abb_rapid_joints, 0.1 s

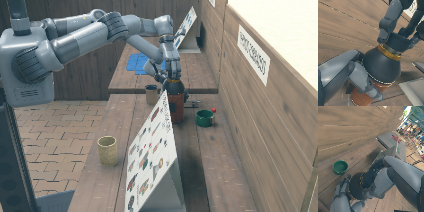R joints 111 22 -105 63 106 -105 151, 643 -60 232, 3 3 -100, -13 -99 -3, 57, tips 17 10 123, 27 83 124, 6 84 124, -13 40 65. L joints 93 37 -116 64 -143 -29 -41, 646 -55 114, -27 -83 -50, -95 31 0, 96, tips 17 13 121, 29 -107 123, 6 -98 125, -17 -97 121. Torso joints 585. Base. Camera 175 -1299 750, 27 85 -46, 95 -31 -1
T_ROB_R: MoveAbsJ [110.9,22.0,-104.9,62.8,106.2,-104.8,151.4], vmax, fine, tool0;
T_ROB_R: g_MoveTo 57.3;
T_ROB_R: Set_thumb [16.9,9.7,123.3];
T_ROB_R: Set_index [26.9,83.4,124.5];
T_ROB_R: Set_middle [5.6,83.5,124.1];
T_ROB_R: Set_ring [-13.1,39.8,65.5];
T_ROB_L: MoveAbsJ [93.4,36.7,-115.7,64.5,-143.5,-29.4,-41.4], vmax, fine, tool0;
T_ROB_L: g_MoveTo 96.0;
T_ROB_L: Set_thumb [16.6,12.9,121.5];
T_ROB_L: Set_index [29.1,-106.7,123.1];
T_ROB_L: Set_middle [5.6,-98.0,125.2];
T_ROB_L: Set_ring [-17.1,-96.9,120.9];
Set_torso [584.7];
Set_base [0.0,0.0,0.0];

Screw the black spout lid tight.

T_ROB_R: MoveAbsJ [114.3,32.0,-106.6,82.1,96.4,-92.8,137.4], vmax, fine, tool0;
T_ROB_R: g_MoveTo 57.1;
T_ROB_R: Set_thumb [17.1,9.3,123.5];
T_ROB_R: Set_index [26.7,83.1,124.4];
T_ROB_R: Set_middle [5.6,83.4,124.2];
T_ROB_R: Set_ring [-13.3,39.8,66.3];
T_ROB_L: MoveAbsJ [93.1,36.5,-115.4,64.2,-143.5,-29.4,-41.7], vmax, fine, tool0;
T_ROB_L: g_MoveTo 83.9;
T_ROB_L: Set_thumb [15.5,-9.6,124.6];
T_ROB_L: Set_index [28.2,-83.3,127.9];
T_ROB_L: Set_middle [4.6,-84.5,125.2];
T_ROB_L: Set_ring [-17.2,-96.8,120.9];
